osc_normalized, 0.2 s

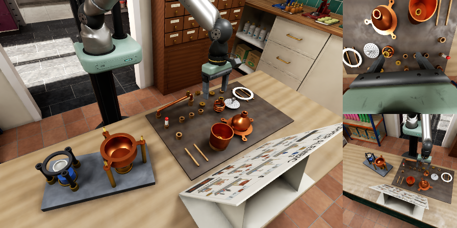R 633 288 141, 17 1 -99, 6 -100 0, 88. Base. Camera 1053 -181 588, -61 39 -69, 51 86 4

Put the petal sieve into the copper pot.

[-0.004, 0.306, -0.040, -0.008, 0.004, 0.126, -0.60, 0.000, 0.000, 0.000]
